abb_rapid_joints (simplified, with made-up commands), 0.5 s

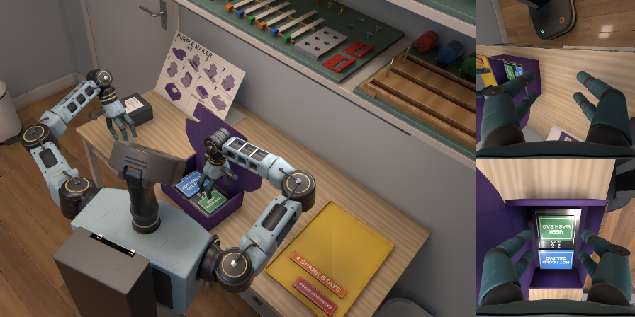R joints 105 20 -99 99 -78 83 97, 429 -10 914, 1 1 -100, -95 32 -1, 70, tips 19 -42 131, 19 44 131, -19 44 131, -19 -45 131. L joints 79 69 -68 75 -66 106 83, 459 379 947, -17 -48 -86, 29 81 -51, 61, tips 19 39 131, 19 -38 131, -19 -38 131, -19 38 131. Torso joints 611. Base. Camera -404 -378 2031, 65 23 -73, 41 -91 8
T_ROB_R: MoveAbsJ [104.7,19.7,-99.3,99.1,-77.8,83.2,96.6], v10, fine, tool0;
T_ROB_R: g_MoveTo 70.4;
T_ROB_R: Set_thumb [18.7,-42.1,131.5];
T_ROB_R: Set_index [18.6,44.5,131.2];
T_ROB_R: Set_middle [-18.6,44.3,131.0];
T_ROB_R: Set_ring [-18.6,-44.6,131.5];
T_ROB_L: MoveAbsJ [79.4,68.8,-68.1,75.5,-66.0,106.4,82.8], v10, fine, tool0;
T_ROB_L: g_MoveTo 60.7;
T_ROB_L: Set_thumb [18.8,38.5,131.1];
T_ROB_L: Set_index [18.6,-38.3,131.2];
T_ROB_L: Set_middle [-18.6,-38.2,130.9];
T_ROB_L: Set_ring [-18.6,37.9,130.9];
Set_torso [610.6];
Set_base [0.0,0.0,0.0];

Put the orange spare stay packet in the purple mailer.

T_ROB_R: MoveAbsJ [109.5,58.2,-102.6,128.6,-79.6,86.9,87.5], v400, fine, tool0;
T_ROB_R: g_MoveTo 48.0;
T_ROB_R: Set_thumb [18.7,-31.6,131.4];
T_ROB_R: Set_index [18.6,32.5,131.3];
T_ROB_R: Set_middle [-18.6,32.6,131.0];
T_ROB_R: Set_ring [-18.6,-33.3,131.5];
T_ROB_L: MoveAbsJ [79.4,68.9,-68.1,75.4,-66.1,106.5,82.7], v10, fine, tool0;
T_ROB_L: g_MoveTo 60.9;
T_ROB_L: Set_thumb [18.8,39.0,130.9];
T_ROB_L: Set_index [18.6,-38.4,131.1];
T_ROB_L: Set_middle [-18.6,-38.3,130.9];
T_ROB_L: Set_ring [-18.6,37.2,131.0];
Set_base [-0.1,0.2,0.0];
